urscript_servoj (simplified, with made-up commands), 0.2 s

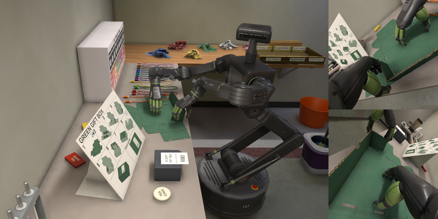R joints 69 19 -53 70 85 -81 -42, 554 -35 16, 1 1 -100, 10 99 1, 81, tips 15 -2 124, 21 92 125, 4 95 125, -12 94 122, -28 95 107. L joints 112 42 -110 127 61 -77 93, 449 134 51, 3 2 -100, -100 -5 -3, 48, tips 15 -15 124, 21 -78 125, 4 -79 125, -12 -79 122, -27 -81 110. Torso joints 241. Base. Camera 802 1370 804, -17 -86 -49, -98 19 2
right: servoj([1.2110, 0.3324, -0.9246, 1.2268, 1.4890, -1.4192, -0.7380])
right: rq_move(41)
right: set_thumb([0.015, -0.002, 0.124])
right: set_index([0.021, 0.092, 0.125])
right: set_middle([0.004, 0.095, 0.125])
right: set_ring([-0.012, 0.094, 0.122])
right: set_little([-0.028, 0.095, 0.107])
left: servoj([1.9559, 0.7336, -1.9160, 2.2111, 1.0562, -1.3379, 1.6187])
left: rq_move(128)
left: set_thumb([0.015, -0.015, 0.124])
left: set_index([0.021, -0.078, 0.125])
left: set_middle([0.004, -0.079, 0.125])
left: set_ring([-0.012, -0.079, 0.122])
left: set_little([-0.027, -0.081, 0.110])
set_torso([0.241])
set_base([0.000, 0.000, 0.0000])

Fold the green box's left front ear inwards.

right: servoj([1.1973, 0.3298, -0.9365, 1.2149, 1.4798, -1.4167, -0.7460])
right: rq_move(81)
right: set_thumb([0.015, 0.003, 0.125])
right: set_index([0.021, 0.092, 0.126])
right: set_middle([0.004, 0.093, 0.126])
right: set_little([-0.027, 0.096, 0.107])
left: servoj([1.9295, 0.6284, -1.8878, 2.1584, 1.0586, -1.3666, 1.6737])
left: rq_move(129)
left: set_thumb([0.015, -0.018, 0.124])
left: set_index([0.021, -0.076, 0.125])
left: set_middle([0.004, -0.076, 0.125])
left: set_ring([-0.012, -0.076, 0.122])
left: set_little([-0.027, -0.079, 0.110])
set_base([0.000, 0.000, -0.0001])
